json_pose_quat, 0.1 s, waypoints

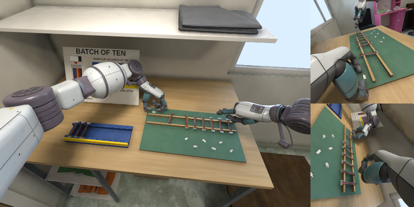R 633 -375 88, 41 -10 -91, 57 80 17, 0, tips 44 96 117, 40 136 149, 7 50 81. L 751 2 8, -35 -1 -94, 9 99 -4, 13, tips 24 -34 132, 26 -79 136, 9 -54 92. Base. Head 0 46. Camera 201 0 631, 70 0 -72, 0 -100 0
{"right": {"position": [0.633, -0.375, 0.088], "rotation": [0.216, 0.314, 0.924, 0.017], "gripper": 0.000, "thumb": [0.044, 0.096, 0.117], "index": [0.040, 0.136, 0.149], "middle": [0.007, 0.050, 0.081]}, "left": {"position": [0.751, 0.002, 0.008], "rotation": [0.178, -0.048, -0.983, 0.014], "gripper": 0.013, "thumb": [0.024, -0.034, 0.132], "index": [0.026, -0.079, 0.136], "middle": [0.009, -0.054, 0.092]}, "base": [0.000, 0.000, 0.000], "head": [-0.001, 0.798]}

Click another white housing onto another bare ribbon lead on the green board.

{"right": {"position": [0.634, -0.375, 0.088], "rotation": [0.215, 0.313, 0.925, 0.015], "index": [0.041, 0.137, 0.149], "middle": [0.007, 0.050, 0.080]}, "left": {"position": [0.749, 0.006, 0.018], "rotation": [0.141, -0.036, -0.989, 0.018], "gripper": 0.016, "thumb": [0.022, -0.032, 0.134], "middle": [0.009, -0.055, 0.093]}, "head": [0.003, 0.800]}
